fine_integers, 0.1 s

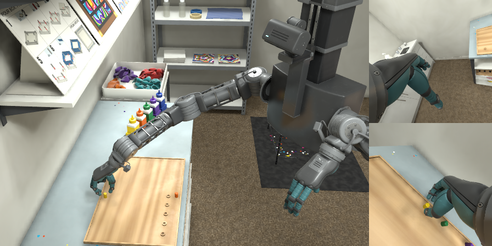R 758 -355 44, 0 0 -100, 90 -44 0, 27, tips 15 26 124, 24 68 125, 6 68 125, -10 40 66. L 451 339 378, 1 0 -100, -100 0 -1, 96, tips 15 12 123, 21 -106 124, 4 -106 125, -13 -107 122. Base. Camera 1149 761 1103, -49 -69 -54, -81 58 0
75847,-35474,4413,-26647,-16624,26,2724,1512,2566,12429,2351,6773,12522,642,6807,12476,-1037,4023,6647,45141,33941,37804,-22199,22162,-69,9600,1503,1198,12309,2111,-10566,12424,399,-10619,12530,-1256,-10690,12154,0,0,0

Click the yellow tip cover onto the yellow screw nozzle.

75851,-35476,3113,-26670,-16627,11,1841,1512,3066,12429,2351,6373,12522,642,6407,12476,-1037,4022,6656,45150,33906,37803,-22198,22167,-80,9600,1501,1195,12310,2112,-10563,12425,399,-10617,12530,-1257,-10689,12155,14,-10,-1
